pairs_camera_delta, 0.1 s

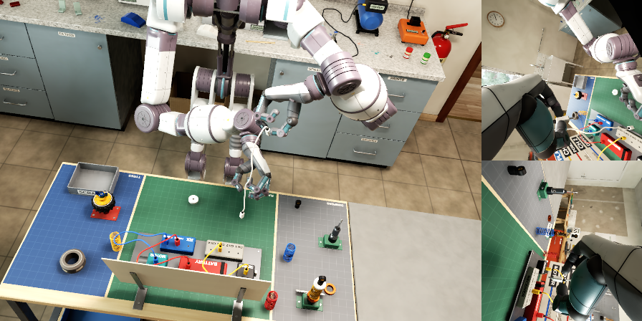R 10 113 1428, -53 83 -16, 81 44 -38, 12, tips 24 36 133, 26 81 135, 9 54 93. L 68 -77 1171, -41 87 27, 81 48 -32, 1, tips 25 -41 134, 27 -70 136, 8 -55 84. Base. Camera 1293, 10 -66 -74

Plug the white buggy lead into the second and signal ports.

R: position x=+0 y=+2 z=+0 rotation rx=+0.0 ry=+0.3 rz=+0.4 thumb thumb_x=+0 thumb_y=+0 thumb_z=+0 index index_x=+0 index_y=+0 index_z=-1 middle middle_x=+0 middle_y=+0 middle_z=-1 | L: position x=+0 y=+0 z=+0 grip=-1 thumb thumb_x=+0 thumb_y=-2 thumb_z=-1 index index_x=+0 index_y=+3 index_z=-1 middle middle_x=+0 middle_y=+0 middle_z=+0
